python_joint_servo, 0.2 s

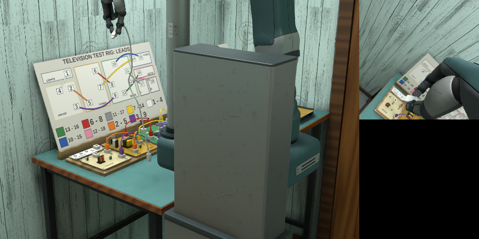R joints -90 -2 103 41 -3, 49 497 497, 3 1 -100, -3 100 1, 2, tips 16 35 124, 16 59 126, 7 45 62. Torso joints 695. Base. Camera -927 -566 698, 73 61 -31, 65 -76 0
arm.servo_j([-1.566, -0.029, 1.799, 0.717, -0.044])
arm.gripper.move(0.002)
arm.move_thumb(0.016, 0.035, 0.124)
arm.move_index(0.016, 0.059, 0.126)
arm.move_middle(0.007, 0.045, 0.062)
torso.move(0.695)
base.move(0.000, 0.000, 0.000)

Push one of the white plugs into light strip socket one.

arm.gripper.move(0.000)
arm.move_thumb(0.017, 0.044, 0.122)
arm.move_index(0.017, 0.050, 0.123)
